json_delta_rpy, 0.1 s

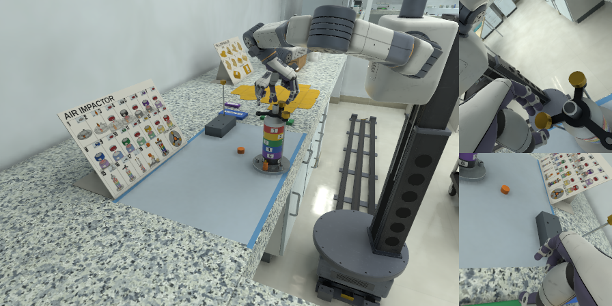R 540 -110 114, 0 0 -100, 66 75 0, 37, tips 15 11 125, 15 82 125, 6 44 74, -10 40 66, -21 39 60. L 443 213 241, 0 0 -100, 99 -11 0, 29, tips 16 -25 124, 24 -69 125, 6 -69 125, -10 -43 56, -22 -42 51. Base. Camera 390 1184 567, 21 -84 -49, -97 -24 0

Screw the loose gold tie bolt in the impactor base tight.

{"left": {"rotation": {"roll": 0.1, "pitch": -0.1, "yaw": 11.2}, "grip": 0.32, "thumb": {"thumb_x": -0.6, "thumb_y": 1.1, "thumb_z": 0.0}, "ring": {"ring_x": 0.5, "ring_y": 1.2, "ring_z": 1.7}, "little": {"little_x": 0.5, "little_y": 1.1, "little_z": 1.6}}}
